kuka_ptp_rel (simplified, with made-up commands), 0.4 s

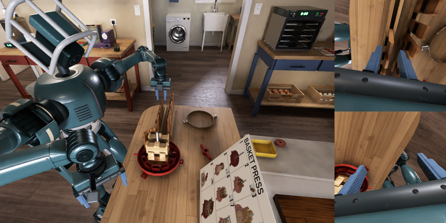R joints 134 61 -124 118 -70 85 85, 385 -272 1004, 1 1 -100, -57 -82 -1, 106. L joints 119 86 -108 134 -82 96 -27, 302 332 958, -1 0 -100, 97 26 0, 34. Torso joints 343. Base. Camera 665 -440 1504, -31 73 -61, 93 38 -2

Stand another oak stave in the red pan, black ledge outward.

L: PTP_REL {A1 -0.21, A2 0.42, A3 -0.11, A4 0.05, A5 -0.32, A6 -0.30, A7 -0.12}
